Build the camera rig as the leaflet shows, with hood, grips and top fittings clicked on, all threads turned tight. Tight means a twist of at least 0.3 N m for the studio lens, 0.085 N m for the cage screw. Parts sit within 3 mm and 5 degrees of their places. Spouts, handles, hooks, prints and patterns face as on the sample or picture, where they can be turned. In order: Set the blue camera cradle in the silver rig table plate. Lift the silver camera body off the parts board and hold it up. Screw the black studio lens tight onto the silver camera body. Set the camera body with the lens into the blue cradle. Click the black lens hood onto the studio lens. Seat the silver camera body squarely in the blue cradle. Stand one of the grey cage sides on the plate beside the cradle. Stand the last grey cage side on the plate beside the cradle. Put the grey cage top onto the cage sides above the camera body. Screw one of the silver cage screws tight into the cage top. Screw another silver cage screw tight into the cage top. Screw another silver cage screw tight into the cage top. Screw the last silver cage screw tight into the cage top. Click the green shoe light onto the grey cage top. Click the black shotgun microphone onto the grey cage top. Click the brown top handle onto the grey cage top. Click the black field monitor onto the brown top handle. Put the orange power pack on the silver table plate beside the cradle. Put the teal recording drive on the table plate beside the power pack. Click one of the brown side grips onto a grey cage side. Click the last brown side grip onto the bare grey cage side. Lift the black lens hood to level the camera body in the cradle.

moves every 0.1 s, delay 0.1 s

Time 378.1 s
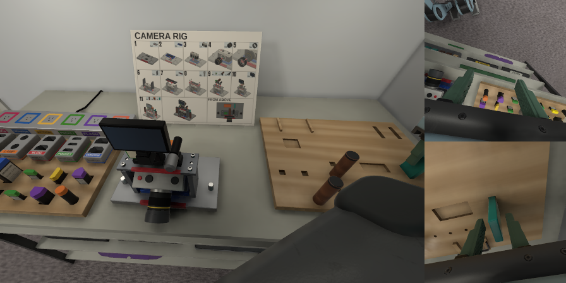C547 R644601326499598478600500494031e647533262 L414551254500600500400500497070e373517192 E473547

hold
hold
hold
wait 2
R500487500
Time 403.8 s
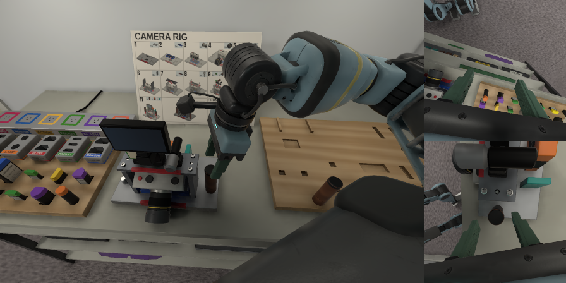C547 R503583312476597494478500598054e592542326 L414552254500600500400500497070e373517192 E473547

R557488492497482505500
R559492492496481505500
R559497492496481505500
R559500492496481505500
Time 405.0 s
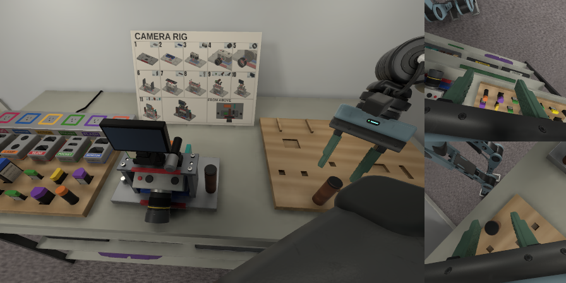C547 R568581304472587459418501558051e643539277 L414552254500600500400500497070e373517192 E473547

R505509500
hold
hold
hold
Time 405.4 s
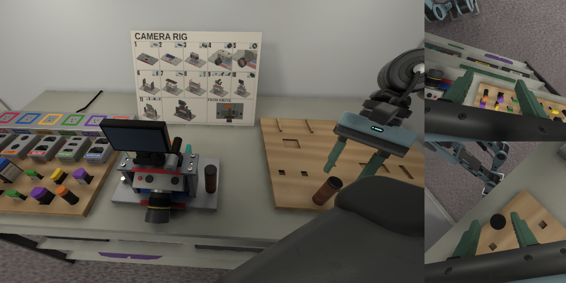C547 R571584304474586457416502555051e643538275 L414552254500600500400500497070e373517192 E473547

R499508501
R499517501500499500500
R499522501
R500521501
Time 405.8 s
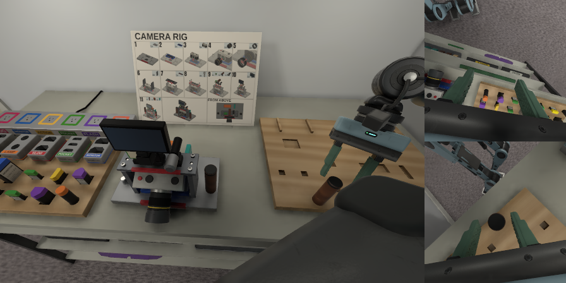C547 R571589304474586457416502554051e643538276 L414552254500600500400500497070e373517192 E473547

R500518501
R500513501
hold
R500501500
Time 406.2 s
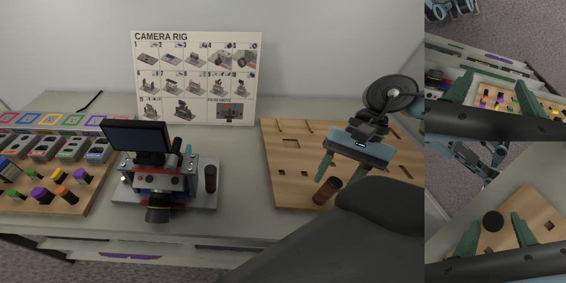C547 R571595304474586457416502554051e643538277 L414552254500600500400500497070e373517192 E473547

R500500500500500500460
R500500500500500500460
R500500500500500500460
R500500499500500500466
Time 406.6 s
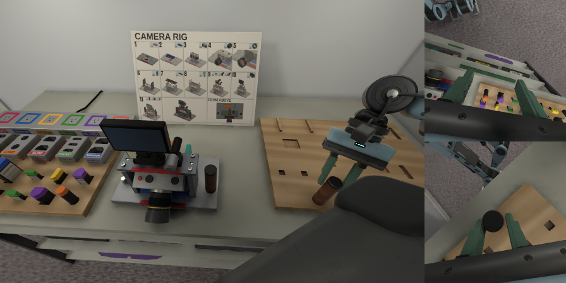C547 R571596304474586457416502554030e643538277 L414552254500600500400500497070e373517192 E473547

hold
R500500500
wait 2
R500488500
R500476500
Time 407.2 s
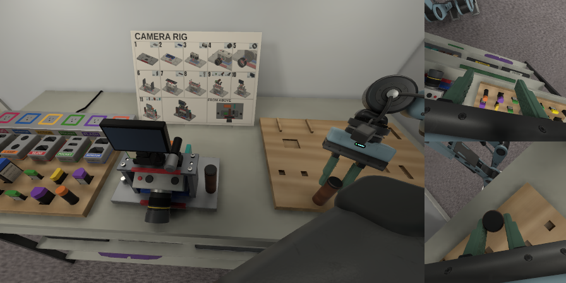C547 R571596304474586457416502554029e643538277 L414552254500600500400500497070e373517192 E473547

R500471499
R500475499
R500491500
R500507501e499503502
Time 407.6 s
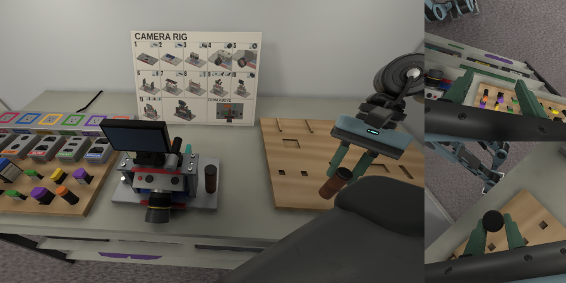C547 R571585304474586457416502554029e643538276 L414552254500600500400500497070e373517193 E473547

R499510500e500504501
hold
hold
hold
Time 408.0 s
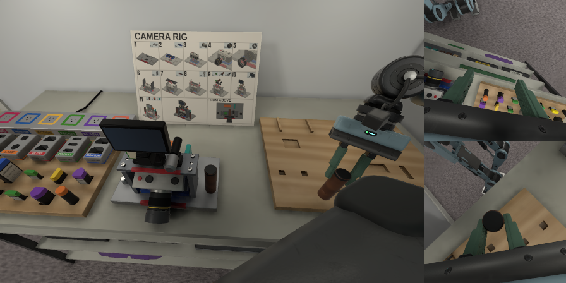C547 R571587304474586457416502554029e643539276 L414552254500600500400500497070e373517192 E473547

B500500501
B502500509
B505501523
R500500501 B509502539
